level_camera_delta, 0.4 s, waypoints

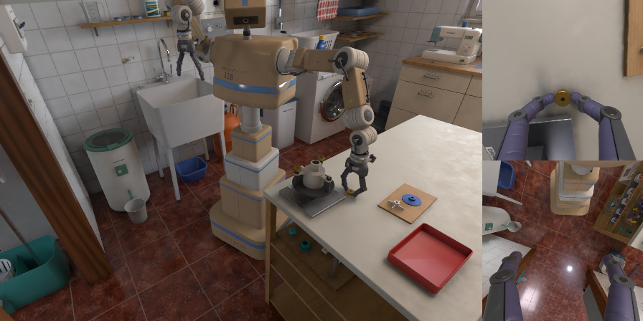R -240 317 1193, 0 100 0, 80 0 -60, 126, tips 0 -74 146, 0 74 147. L 396 685 803, 0 100 0, 47 0 -88, 23, tips 0 21 146, 0 -19 146. Base. Camera 702, -3 55 84, 100 5 0

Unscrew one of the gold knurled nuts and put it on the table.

R500500500500500500500 L499466501500517500518t500508500i500491500 B500500500
